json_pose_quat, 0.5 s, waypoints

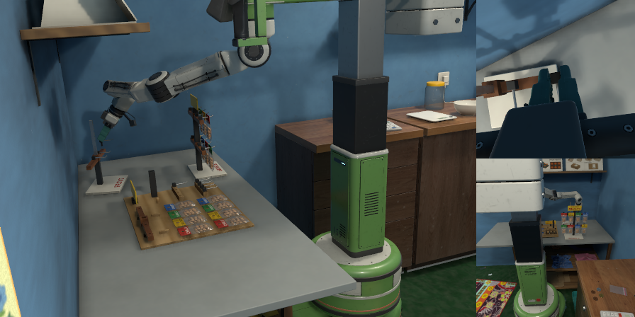R 870 -517 990, 56 -15 -82, -27 -96 -1, 13. Base. Camera 899 1550 1459, -29 -91 -29, -95 31 -6
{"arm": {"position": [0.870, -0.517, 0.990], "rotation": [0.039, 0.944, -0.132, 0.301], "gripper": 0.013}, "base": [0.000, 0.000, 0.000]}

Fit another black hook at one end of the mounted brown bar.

{"arm": {"position": [0.872, -0.518, 0.978], "rotation": [0.039, 0.942, -0.133, 0.305], "gripper": 0.008}}
